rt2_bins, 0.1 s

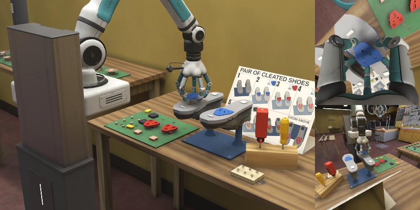R 511 -99 217, 0 0 -100, 100 0 0, 79, tips 0 -48 147, 42 -14 146, 29 39 146, -28 37 146, -41 -13 146. Base. Camera -800 -1197 809, 66 66 -35, 70 -71 -2

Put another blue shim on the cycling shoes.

0 128 129 126 128 128 133 151 128 128 128 128 128 128 128 128 128 128 128 128 128 128 128 128 128 128
